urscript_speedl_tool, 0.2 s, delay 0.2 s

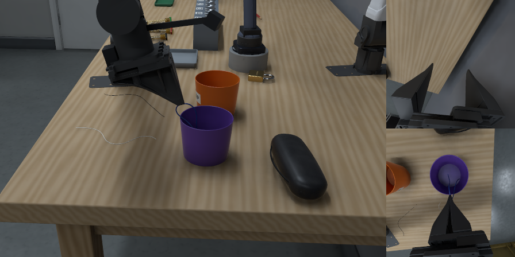R -20 313 663, 26 96 -6, 2 -6 -100, 0. L 479 277 831, -4 100 -9, 99 6 15, 75. Camera 419, 1 49 87, 100 -1 0

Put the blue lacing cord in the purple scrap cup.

speedl(in_tool([0.085, 0.031, 0.064, 0.18, -0.44, -0.32]), a=5) # right
rq_move(255) # right
speedl(in_tool([0.000, 0.001, 0.000, 0.00, 0.00, 0.00]), a=5) # left
rq_move(0) # left
